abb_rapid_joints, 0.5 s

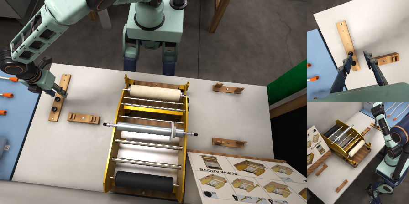R joints 16 48 -41 87 34 58 -65, 438 -379 100, -1 0 -100, 2 100 0, 45. Torso joints 396. Base. Camera 702 75 871, -33 -2 -94, -10 100 1
MoveAbsJ [16.2,48.3,-40.8,86.9,34.4,58.5,-64.6], vmax, fine, tool0;
g_MoveTo 45.3;
Set_torso [396.3];
Set_base [0.0,0.0,0.0];

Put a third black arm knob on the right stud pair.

MoveAbsJ [16.1,48.2,-40.8,87.0,34.3,58.4,-64.5], vmax, fine, tool0;
Set_base [-1.0,-37.6,-0.1];
